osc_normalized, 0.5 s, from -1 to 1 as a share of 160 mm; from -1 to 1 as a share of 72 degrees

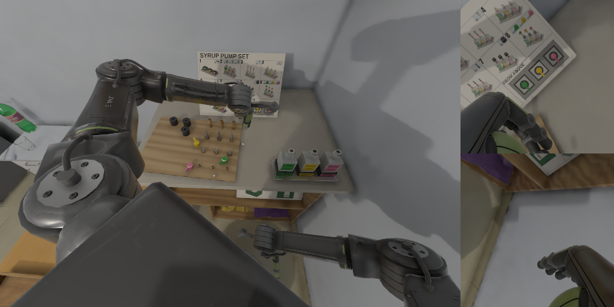R 241 -77 686, -36 -56 -75, 91 -4 -40, 96, tips 15 -12 123, 21 106 124, 4 106 125, -13 107 122, -28 104 102. L 524 304 936, 0 -1 -100, -91 -41 0, 0, tips 15 -39 123, 24 -51 125, 6 -52 124, -10 -41 62, -21 -40 56. Base. Head 37 53. Camera 82 47 1423, 47 36 -80, 61 -79 0

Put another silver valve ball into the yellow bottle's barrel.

[0.000, 0.001, 0.000, 0.000, 0.000, 0.000, -1.00, 0.000, 0.000, 0.000, 0.000, 0.000, 0.000, 0.000, 0.000, 0.000, 0.000, 0.000, 0.000, 0.000, 0.000, 0.000, 0.041, -0.316, 0.097, -0.001, -0.001, -0.009, 1.00, 0.000, 0.000, 0.000, 0.000, 0.000, 0.000, 0.000, 0.000, 0.000, 0.000, 0.000, 0.000, 0.000, 0.000, 0.000, 0.000, 0.000, 0.000, 0.000, 0.000]
